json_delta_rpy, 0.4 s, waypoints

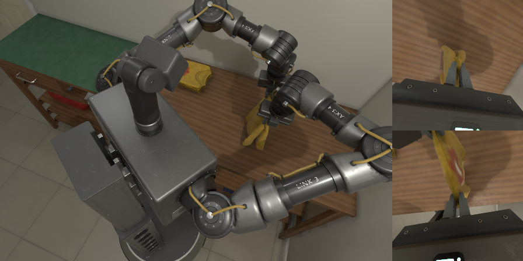R 469 -106 235, 19 20 -96, 55 -83 -7, 8. L 576 -20 233, 18 0 -98, 56 -82 10, 8. Base. Camera -74 -320 942, 36 40 -84, 79 -61 4

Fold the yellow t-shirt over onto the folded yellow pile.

{"right": {"position": {"x": 15.5, "y": -1.9, "z": 10.4}, "rotation": {"roll": 1.1, "pitch": -1.8, "yaw": -9.8}, "grip": 0.07}, "left": {"position": {"x": 17.4, "y": -12.4, "z": 10.0}, "rotation": {"roll": -2.9, "pitch": -3.6, "yaw": -8.8}}}
